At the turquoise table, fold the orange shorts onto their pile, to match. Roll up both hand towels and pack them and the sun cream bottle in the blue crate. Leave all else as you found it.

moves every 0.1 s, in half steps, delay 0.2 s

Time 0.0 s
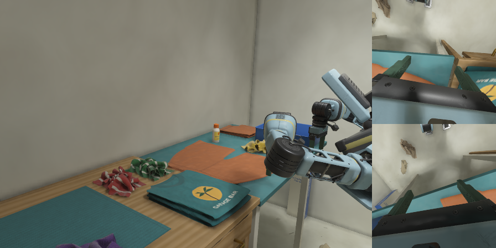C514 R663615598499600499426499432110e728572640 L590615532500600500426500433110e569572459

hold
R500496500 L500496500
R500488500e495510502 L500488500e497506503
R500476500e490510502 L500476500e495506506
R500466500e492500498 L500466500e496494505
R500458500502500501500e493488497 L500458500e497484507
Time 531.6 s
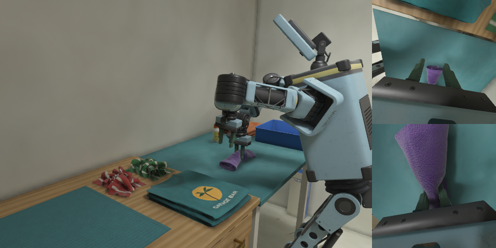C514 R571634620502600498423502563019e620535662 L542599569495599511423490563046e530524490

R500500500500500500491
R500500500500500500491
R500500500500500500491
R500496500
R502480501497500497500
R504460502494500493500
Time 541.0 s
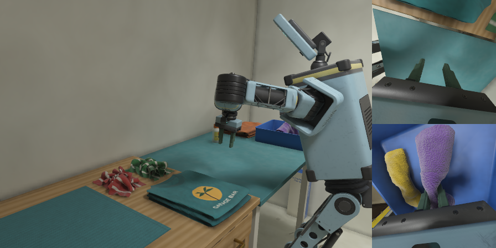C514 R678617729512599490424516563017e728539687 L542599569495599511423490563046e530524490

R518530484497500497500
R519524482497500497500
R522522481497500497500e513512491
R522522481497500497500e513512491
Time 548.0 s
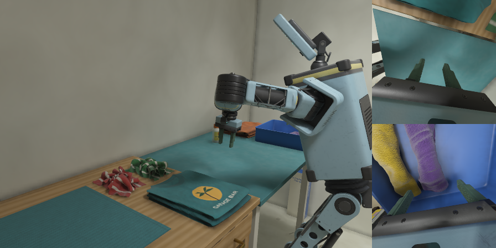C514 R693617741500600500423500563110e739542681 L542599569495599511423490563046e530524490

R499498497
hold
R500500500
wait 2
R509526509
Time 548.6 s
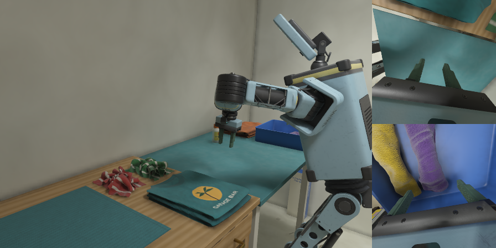C514 R693617740500600500423500563110e739542680 L542599569495599511423490563046e530524490

R518550515
R519560515
R514556513
R508556506
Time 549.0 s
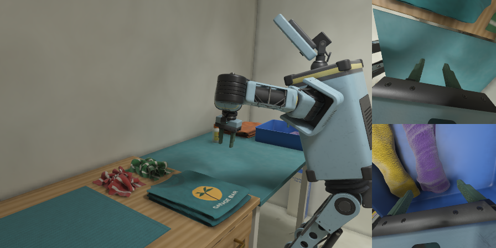C514 R696624742500600500423500564110e737543682 L542599569495599511423490563046e530524490

R503554503
R502548501
R500536500502500501485
R499520502
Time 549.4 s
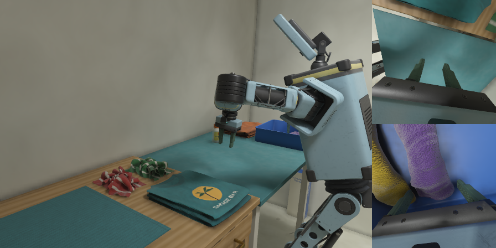C514 R697637744500600500423500563110e732544685 L542599569495599511423490563046e530524490

R497508503500500500470
R494500504
R493500506500500500490
R496500505500500500490
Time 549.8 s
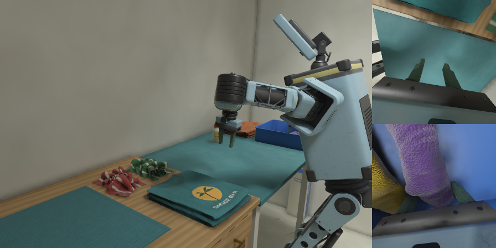C514 R697639744500600500423500563080e730545686 L542599569495599511423490563046e530524490

R497500503500500500490
R497500503500500500490
R497500501500500500496
hold
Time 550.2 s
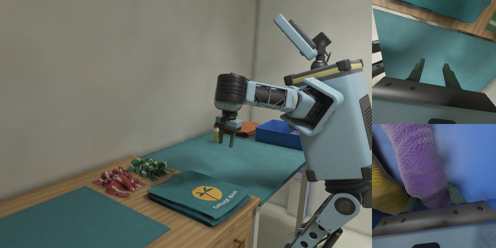C514 R696639745500600500423500563060e729545687 L542599569495599511423490563046e530524490

R500500500500500500490
hold
hold
hold
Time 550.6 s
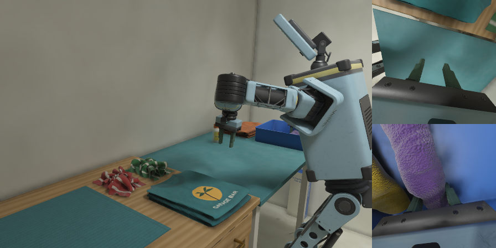C514 R696639745500600500423500563048e729545687 L542599569495599511423490563046e530524490

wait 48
R500500500500500500518
hold
hold
hold
hold
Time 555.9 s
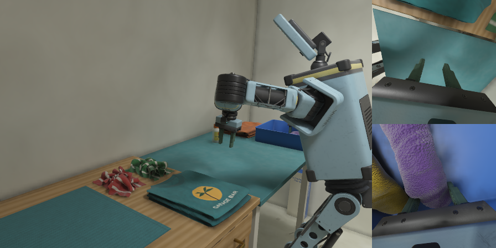C514 R696639745500600500423500563066e729545687 L542599569495599511423490563046e530524490

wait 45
R500498500500500500518
hold
hold
hold
R501488498500500500503
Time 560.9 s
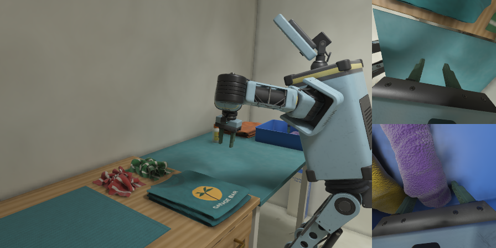C514 R696639745500600500423500563084e729545687 L542599569495599511423490563046e530524490

R501466498
R499442497500500500503
R497426497
R494424495
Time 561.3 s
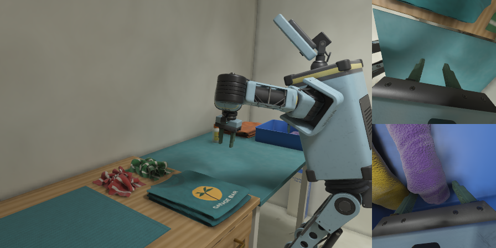C514 R696634745500600500423500563091e731544686 L542599569495599511423490563046e530524490

R490432493
R483440488500500500497
R474442484
R464444482
